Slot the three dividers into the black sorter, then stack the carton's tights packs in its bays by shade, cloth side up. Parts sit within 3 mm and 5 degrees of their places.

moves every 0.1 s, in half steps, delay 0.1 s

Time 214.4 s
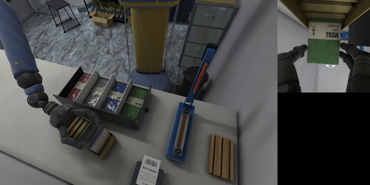C557 R436649294582533453549500587097t500439677i515558678m485558679e340559428

Rt500509500i500490500m500491499
Rt500510500i500489500m500492500
Rt500511500i500488500
Ri500488500
Rm500495500
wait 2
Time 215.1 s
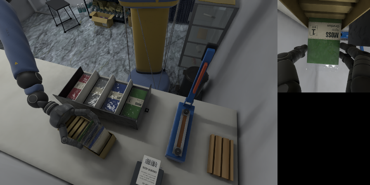C557 R436649294582533453549500587093t500440677i515557678m485553678e340559428

R502496504
R502494504
hold
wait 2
R503486502
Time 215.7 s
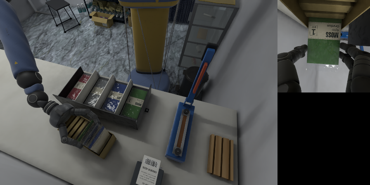C557 R436649294582533453549500587093t500440677i515557678m485553678e340559428

R503472502
R502448501
R502426501e489466505
R500406503500500500500e483454513
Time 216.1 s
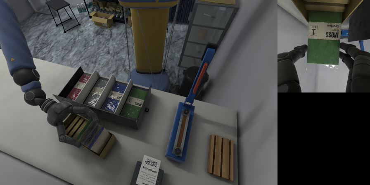C557 R435640294582533453550500587093t500440677i515557678m485553678e337554430

R501398506504502501500e482450514
R499402509508504503500e479446522
R497414515513506507500
R495428521519512508500
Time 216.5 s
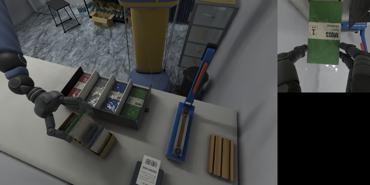C557 R435623295580536452552497586093t500440677i515557678m485553678e334545433

R494438525525516510500
R493448530529516511500
R492452531531518512500
R495460531531518512500
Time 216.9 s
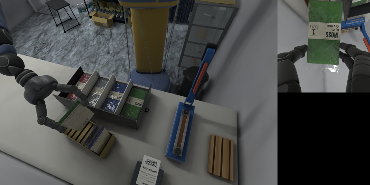C557 R433611300572549451562486577093t500440677i515557678m485553678e330534439

R499468529532520513500e505452496
R505480528532520513500e509452487
R510488527531518515500
R516496526531518515500
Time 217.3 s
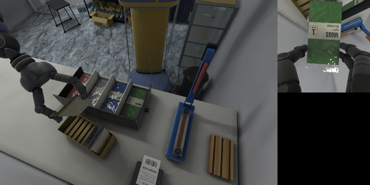C557 R432606306560565454574476563093t500440677i515557678m485553678e329525441

R520508527532520513500
R524516525532520513500
R529522525532520513500
R530524524529520514500
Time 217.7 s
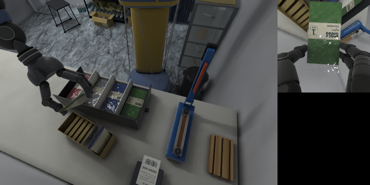C557 R436609312548579463584470545093t500440677i515557678m485553678e334518434

R531526525529520514500e546474442
R530526524531520515500
R530524524532520513500
R531528525532520513500
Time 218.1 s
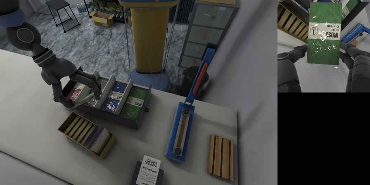C557 R442616317535591477593470523093t500440677i515557678m485553678e345512419

R531534522531520512500
R534538522529520514500
R534540522531520515500
R536540521532520513500e572502434
